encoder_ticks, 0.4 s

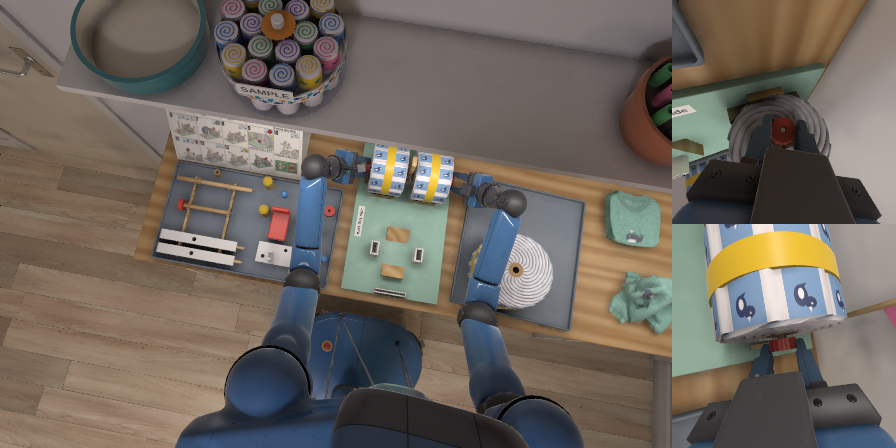R joints 7 26 83 34 -83 -102, 679 -159 94, 44 51 -74, 86 1 52, 34. L joints 4 27 80 38 -82 80, 677 124 95, 40 -58 -71, 87 0 49, 34. Torso joints 719. Base. Camera 209 128 1312, 22 4 -98, 18 -98 0
2122,2343,2988,2436,1106,883,34,2097,2351,2962,2482,1110,2953,34,719,0,0,2048

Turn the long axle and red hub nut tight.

2112,2504,2762,2407,935,998,28,2106,2198,3026,2678,1451,2571,28,719,0,0,2048
